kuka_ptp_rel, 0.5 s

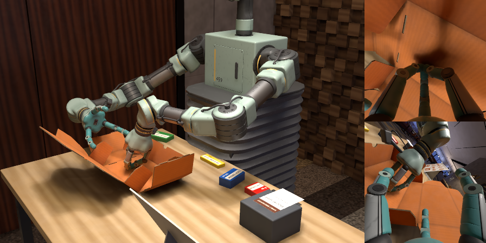R joints 49 33 -43 68 -67 87 136, 561 -97 140, -3 100 -4, 91 4 40, 137, tips 0 -78 148, 65 38 149, -65 38 149. L joints 74 20 -87 96 95 -79 64, 517 -28 16, 14 -36 -92, -81 50 -32, 0, tips 0 2 144, 4 -6 147, -6 -6 145. Torso joints 296. Base. Camera 1166 1147 657, -56 -76 -34, -80 60 -1

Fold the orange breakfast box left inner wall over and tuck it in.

R: PTP_REL {A1 -3.03, A2 2.09, A3 0.88, A4 5.74, A5 0.87, A6 -2.68, A7 2.88}
R: GRIP(142.1)
R: SET_thumb({thumb_x 0.0, thumb_y -4.0, thumb_z -1.9})
R: SET_index({index_x 5.6, index_y 3.1, index_z -2.3})
R: SET_middle({middle_x -5.6, middle_y 3.1, middle_z -2.3})
L: GRIP(41.0)
